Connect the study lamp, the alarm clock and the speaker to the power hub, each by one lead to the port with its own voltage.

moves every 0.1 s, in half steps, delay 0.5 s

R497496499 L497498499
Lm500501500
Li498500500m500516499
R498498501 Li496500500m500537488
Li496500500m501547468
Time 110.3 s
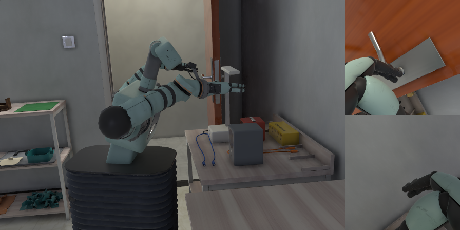C515 R547557552549515586586508449081t513490603i518589604m503590605e455563475 L521559716580505440447457427081t513510603i518411604m503411605e419597719

Li497500500m502537463
Lm501517472
L498496501
Lm500502494
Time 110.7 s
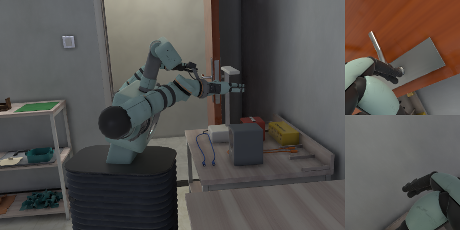C515 R547557552549515586586508449081t513490603i518589604m503590605e455563474 L521559716580505440447457427081t513510603i517411604m503420605e419597719

Lm500500496
Rm500499500
Ri498500500m500484499
Ri496500500m500463488
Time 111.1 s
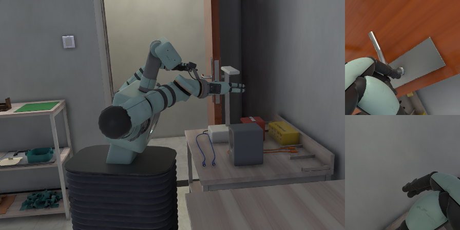C515 R547557552549515586586508449081t513490603i518589604m503590605e455563475 L521559716580505440447457427061t513510603i513411604m505463568e419597719

Ri496500500m501452468
Ri497500500m502463463
Rm501483472
Rm501496487
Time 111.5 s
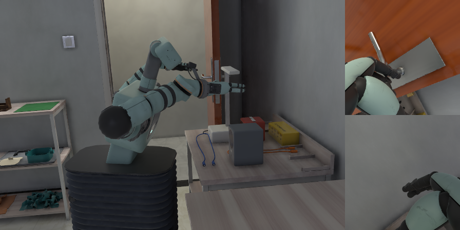C515 R547557552549515586586508449081t513490603i518589604m503589605e455563475 L521559716580505440447457427061t513511603i513411604m505463563e419597719

Rm500498494
Rm500500496
R490484499m500500497
R480466498
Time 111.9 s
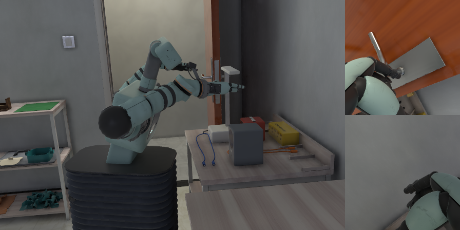C515 R547557552549515586586508449061t513490603i514589604m505538573e455563475 L521559716580505440447457427061t513511603i513411604m505463563e419597719

R473456497
R471454498
R474458499
R479466501
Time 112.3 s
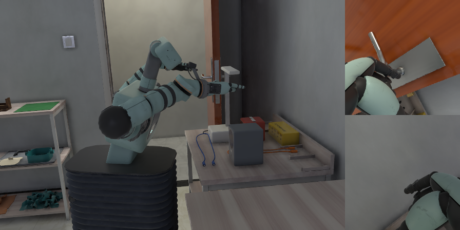C515 R547557552549515586586508449061t513489603i513589604m505536563e455563475 L521559716580505440447457427061t513511603i513411604m505463563e419597719

R487478501
hold
hold
hold
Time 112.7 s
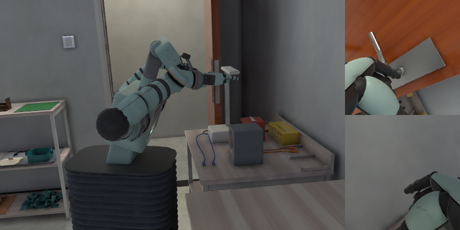C515 R541548551550515586586508449061t513489603i513589604m505537563e454564474 L521559716580505440447457427061t513511603i513411604m505463563e419597719

hold
R496496500
R496494500
hold
R497496499
hold
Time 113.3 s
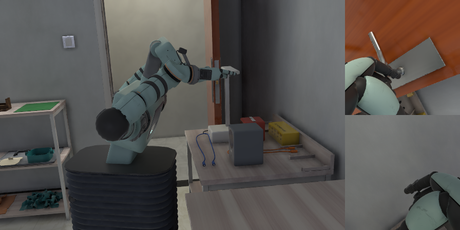C515 R539545552549515586586508449061t513489603i513589604m505537563e453564474 L521559716580505440447457427061t513511603i513411604m505463563e419597719

hold
B500500501
B499499506
B496497516
B494494528
B492492538
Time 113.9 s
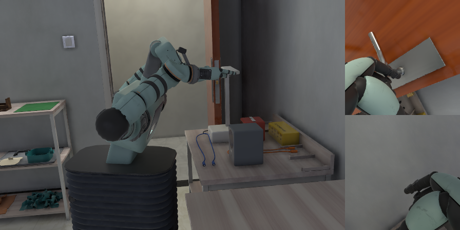C515 R539544551549515586586508449061t513489603i513589604m505537563e453564474 L521559716580505440447457427061t513511603i513411604m505463563e419597719

B489490547
B488488555
B487486563
B485485569
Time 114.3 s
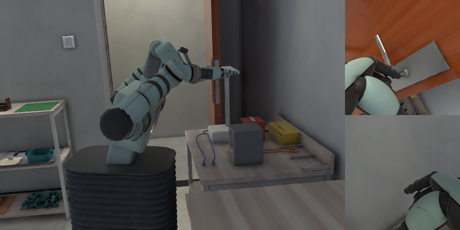C515 R540545554546515587587508452061t513489603i513589604m505537563e456564474 L517559718582505443450457425061t513511603i513411604m505463563e415597718

B484484573
B484484576
B484484578
B484483578
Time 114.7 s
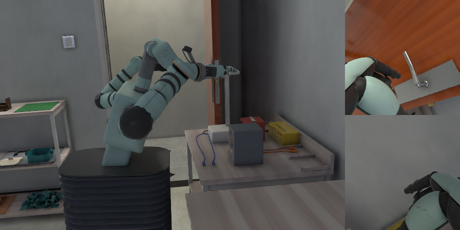C515 R542544565535515593593508464061t513489603i513589604m505537563e470564474 L497559724589505454460457419061t513511603i513411604m505463563e395597710

L499498498 B484483575
B485485571
B486486566
B487487560
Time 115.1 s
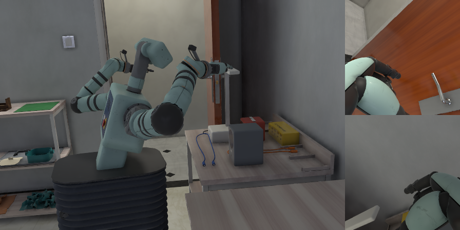C515 R541544586510515598599508488061t513489603i513589604m505537563e491564479 L458559729597504477481457412061t513511603i513411604m505463563e367597693

B488489552
B491491542
B493493532
B495496522
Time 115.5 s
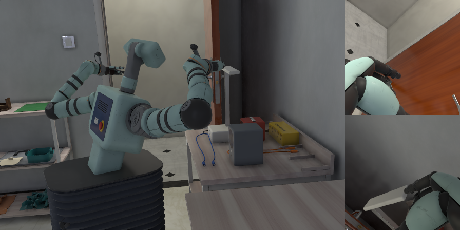C515 R537544601491515598599508508061t513489603i513589604m505537563e512564489 L427559725600505497500457410061t513511603i513411604m505463563e342597668

B497498512
hold
hold
hold
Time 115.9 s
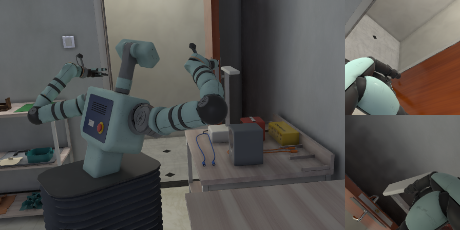C515 R532544614475515596597508524061t513489603i513589604m505537563e525564499 L403559718599504514514457411061t513511603i513411604m505463563e328597648

hold
L498500501
L495508508501504497500
L496520516501508497500
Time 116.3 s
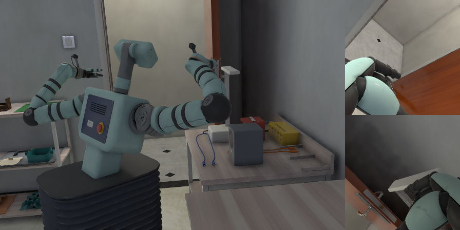C515 R530544617471515594596508529061t513489603i513589604m505537563e529564502 L397559716598505518518457411061t513511603i513411604m505463563e325597642

L499532526501510497500
L504542535500512496500e514548538
L513556541500518496500e523562551
L529570548503524498500e531568561
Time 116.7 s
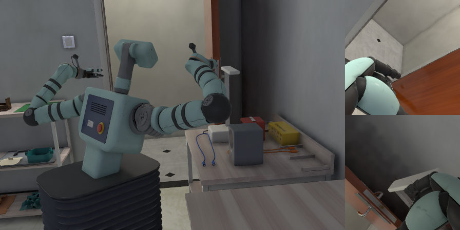C515 R530544617471515594596508528061t513489603i513589604m505537563e528564501 L397560716598504517518457411061t513511603i513411604m505463563e325597642

L548580550506528499500e541572566
L572588548507532500500e556576574
L599590541511538503500e567572581
L627594529515544505500e580566588
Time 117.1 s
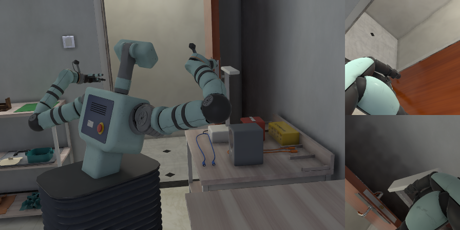C515 R530544617471515594596508528061t513489603i513589604m505537563e529564501 L397567721599501510510457410061t513511603i513411604m505463563e327606648

L653590514520550507500e594558591
L672582496528554509500e606544593
L685572474537558511500e615530592
L691562454542562512500e621516591
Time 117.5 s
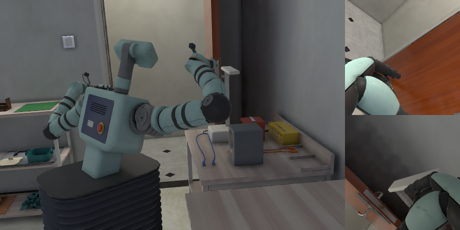C515 R530544617471515594596508528061t513489603i513589604m505537563e528564501 L411587733599499484485462409061t513511603i513411604m505463563e337623663

L692546435539558512500e629502584
L691530419532550511500e635492571
L681518405530544512500
L664510396534540515500
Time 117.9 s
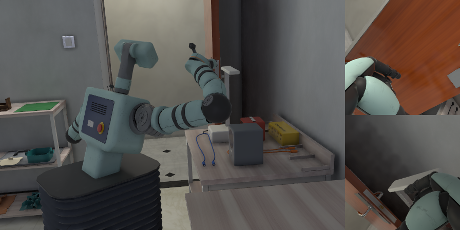C515 R530544617471515594596508528061t513489603i513589604m505537563e528564501 L446607734584510447450476416061t513511603i513411604m505463563e358636682

L643508396539538514500e627454546
L621506403545534513500e615444537
L599506411547530512500e604440527
L579506425548526511500e593436519
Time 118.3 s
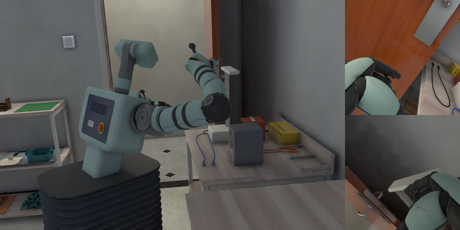C515 R530544617471515594596508528061t513489603i513589604m505537563e528564501 L487618718554533422420491441061t513511603i513411604m505463563e386637700

L563504442547522509500e582436512
L551504456544518507500e567440507
L540502469538514505500e555446502
L528500481533510504500e542456501
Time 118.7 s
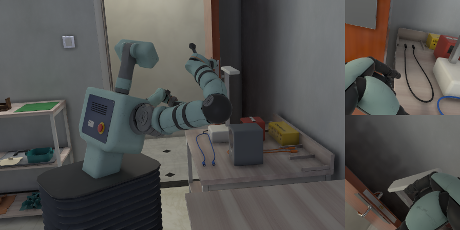C515 R530545617471515594596508528061t513489603i513589604m505537563e528565501 L514621698529558424408496462061t513511603i513411604m505463563e414628710

L519498489525508504500e532466499
L512498493517506501500e522476498
L505498497509502499500
L500496500504500500500
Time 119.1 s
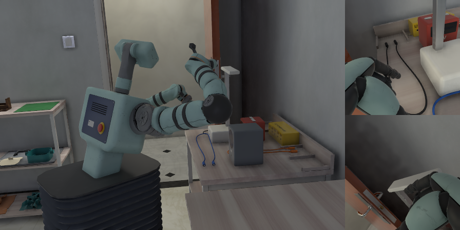C515 R530544617471515594596508528061t513489603i513589604m505537563e528564501 L530625685510585448402499480061t513511603i513411604m505463563e432614713

hold
hold
hold
hold
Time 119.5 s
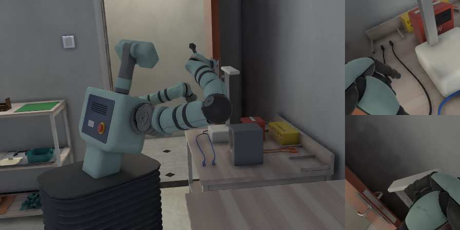C515 R530544617471515594596508528061t513489603i513589604m505537563e528565501 L534625683505592462401500485061t513511603i513411604m505463563e439606713

L496496500
L493494500
hold
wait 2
L498502497t500496501i500504501
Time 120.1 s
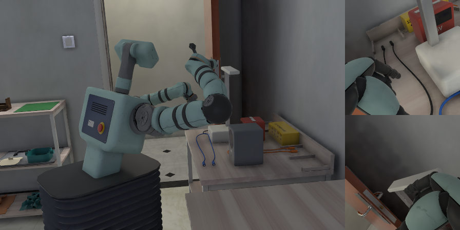C515 R530544617471515594596508528061t513489603i513589604m505537563e528565501 L534625683505593463401500485061t513511603i513411604m505463563e439605713

L500506496t500492501i499509500
L500510496t500489496i500512494
L497510495t500487490i500514487
L497510495t500488487i500511487
L500510496t500490489i500510492
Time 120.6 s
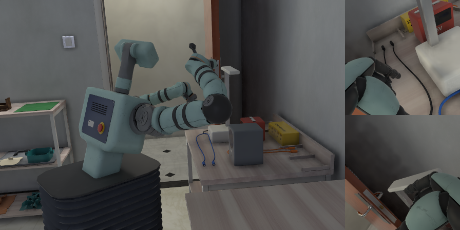C515 R530544617471515594596508528061t513489603i513589604m505537563e528565501 L534625683505593463401500485061t513510603i513411604m505463563e439605714

L500508496t501489494i501510497
L499508494t501490498i502511500
L499510494t501489499i501505500
L497510495t500498500i500504500
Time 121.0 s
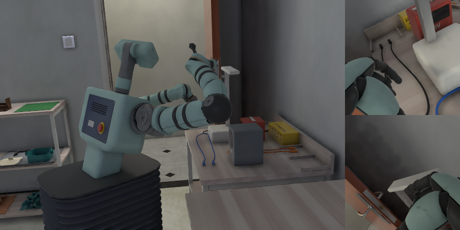C515 R530544617471515594596508528061t513489603i513589604m505537563e528565501 L534628682505593463401500485041t513498601i513426599m505463563e439607713

L498510497i500502500
L500510496t500502500
L499510494t500498500
L497510495t500496500
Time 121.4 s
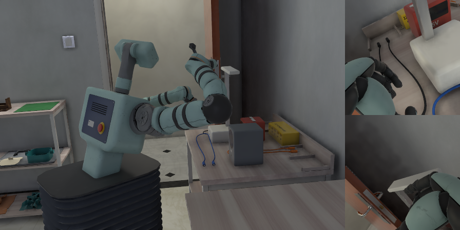C515 R530544617471515594596508528061t513489603i513589604m505537563e528565501 L534630681505593463401500485022t514485591i514439591m505463563e439608712

L498508497t500498499i500502499m500500499
L500510496t500499500i500501500m501500500
L499510494t500499500i500502500
L499510494t500497499i500503499m500500499
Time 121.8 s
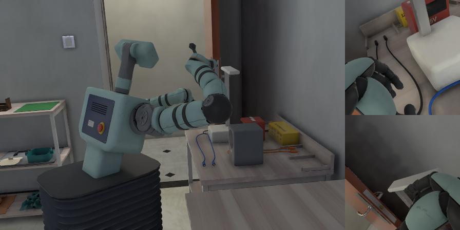C515 R530544617471515594596508528061t513489603i513589604m505537563e528565501 L534634680505593463401500485017t514482591i514443592m505463563e439610712

L499510494t501499500i500499500m499500500
L498508497
L498508497m500500501
L498510497
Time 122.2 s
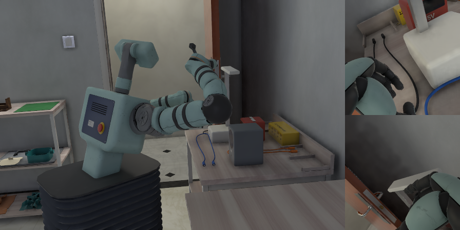C515 R530544617471515594596508528061t513489603i513589604m505537563e528565501 L534636679505593463401500485013t514479590i514444591m505463562e439612711

L498514497
L499518498
L497514499
L497508499
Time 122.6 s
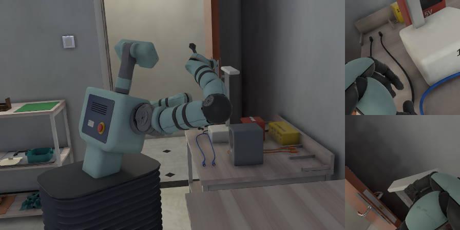C515 R530544617471515594596508528061t513489603i513589604m505537563e528565501 L535639678505593463401500485012t514478590i515444591m505463562e439613710

L497504499
hold
hold
Lt500497500i500502500
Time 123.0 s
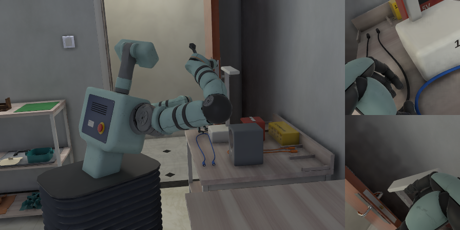C515 R530544617471515594596508528061t513489603i513589604m505537563e528565501 L535643677505593463401500485012t515478591i514443591m505463563e439616709

Lt500495500i500505500
hold
L498496501i501505500
Li501505500
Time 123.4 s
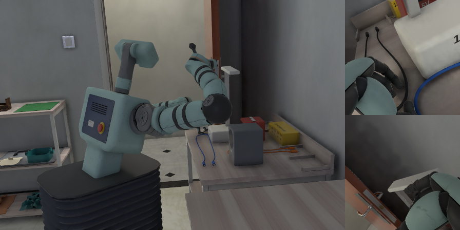C515 R530544617471515594596508528061t513489603i513589604m505537563e528565501 L535644677505593463401500485012t515478590i514443591m505463563e438616709

Lt500499500i501505500
Lt500498500i500505500
Lt500498500i500505500
Lt500497500i501505500
Lt500496500i501505500
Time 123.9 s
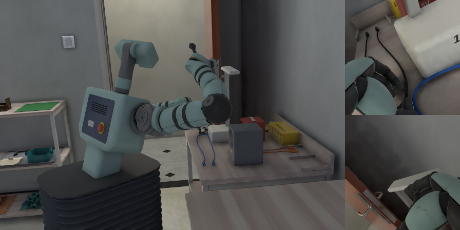C515 R530544617471515594596508528061t513489603i513589604m505537563e528565501 L535644677505593463401500485006t515474591i515447591m505463563e438616709

Lt500496500i501505499
Lt500495500i501505499
Li500505498
Lt500495499
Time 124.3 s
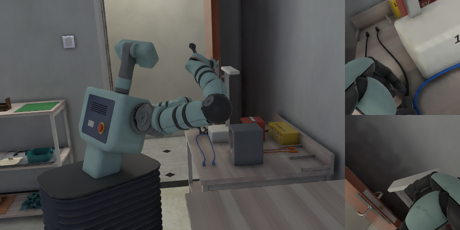C515 R530544617471515594596508528061t513489603i513589604m505537563e528565501 L535644677505593463401500485001t515472591i515453592m505463563e438616709

Lt500498499i500503498
Lt501495497i501505496m500500498
Lt501493496i502507495m500500497
hold
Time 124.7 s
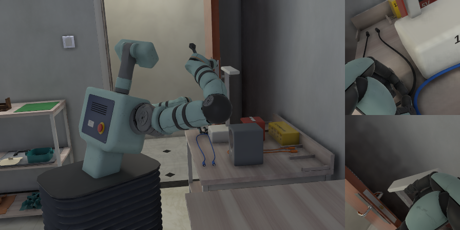C515 R530544617471515594596508528061t513489603i513589604m505537563e528565501 L535644677505593463401500485000t515469591i517457592m505463563e438616709

Lm500500497
Lm500500497
hold
Lm500500497
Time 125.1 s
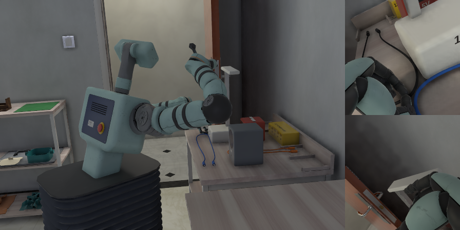C515 R530544617471515594596508528061t513489603i513589604m505537563e528564501 L535644677505593463401500485000t514469591i516458592m505463562e438616709

hold
Lm500500497
L493492500
L481484500m500500498
L454482501m500499498
L430484504t501496498i501505497m500499499
L420490506t501495497
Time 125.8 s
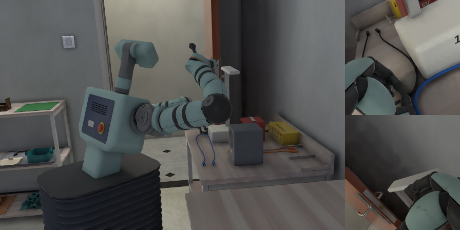C515 R530544617471515594596508528061t513489603i513589604m505537563e528564501 L535644677505593463401500485000t514469591i516458592m505463556e438616709

L417496505t501494497i501506496
L417498505
L419498504t501493496i502507495
L419498504
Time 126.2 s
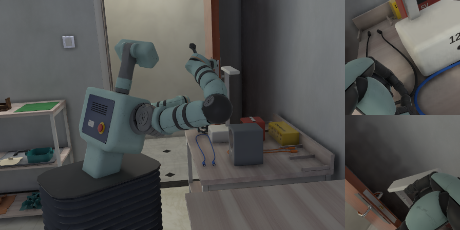C515 R530545617471515594596508528061t513489603i513589604m505537563e528565501 L530642678505593463401500485000t514469591i516458592m505463554e434616711

L417496505
L418496507
L419498504
L419498504
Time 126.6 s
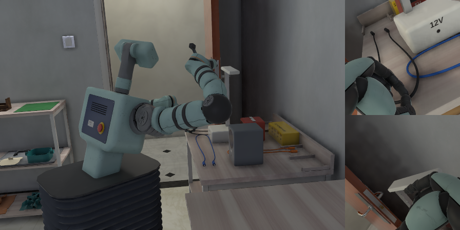C515 R530544617471515594596508529061t513489603i513589604m505537563e528565501 L512641679506593463401500485000t514469591i516458592m505462553e418615717

L419498504e417466493
L417498505
L421500505
L444506503
